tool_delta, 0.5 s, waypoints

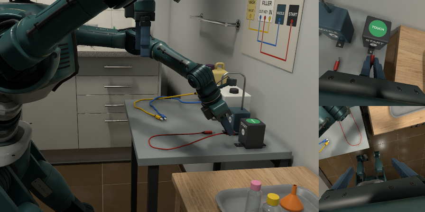R -41 124 866, 0 100 0, 17 0 -99, 110. L 240 395 992, 52 85 9, 17 0 -98, 11. Base. Camera 452, 1 31 95, 100 -4 0

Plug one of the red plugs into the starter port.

R500500500 L506497503500500500490 B500500500
